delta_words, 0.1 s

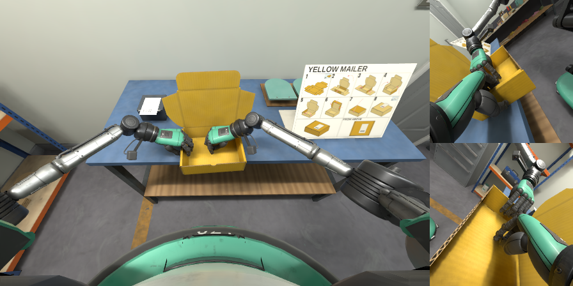R -9 547 349, -23 97 5, -97 -23 -4, 0, tips 14 52 118, 26 48 124, 3 47 122, -12 51 121, -27 53 110. L -122 533 324, 28 96 1, -96 28 -5, 13, tips 15 -32 124, 22 -60 125, 4 -60 124, -12 -62 121, -28 -60 109. Base. Head -1 52. Camera 563, 0 82 58, 100 0 0

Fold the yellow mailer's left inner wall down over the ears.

R right 4 down 16 near 3 tipright 1t493493503i503505502m499506502r500500500l500500500 L left 1 up 5 away 2 tipaway 0 close 13t503471488i498519491m500509497r500502500l500502499 B500500500
